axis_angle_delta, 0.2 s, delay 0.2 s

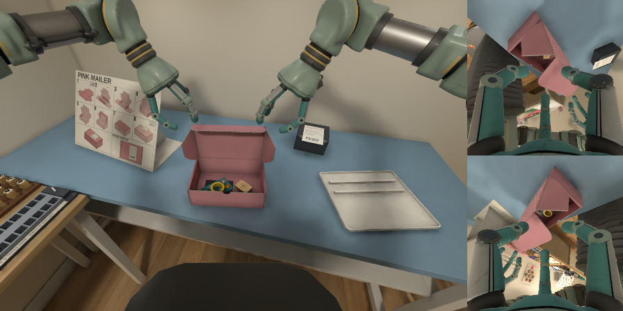R 545 -97 257, -1 45 -89, -99 -9 -3, 61, tips 0 -39 147, 34 19 146, -34 19 147. L 559 125 257, -6 -45 -89, 98 -20 3, 60, tips 0 38 147, 33 -19 147, -33 -19 147. Base. Head 0 41. Camera 110 0 519, 75 0 -66, 0 -100 0

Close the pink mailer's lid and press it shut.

right position: 1.8 -0.6 -2.1; rotation: 0.83 0.38 0.40 3.9; gripper: 6.1; thumb: 0.0 0.0 0.0; index: 0.0 0.0 0.0; middle: -0.1 0.1 0.0
left position: 1.9 0.2 -2.0; rotation: -0.78 0.51 -0.36 3.7; gripper: 6.0; thumb: 0.0 0.0 0.0; index: 0.0 0.0 0.0; middle: 0.0 0.0 0.0
base: 0.0 0.0 0.0
head: -0.1 0.0
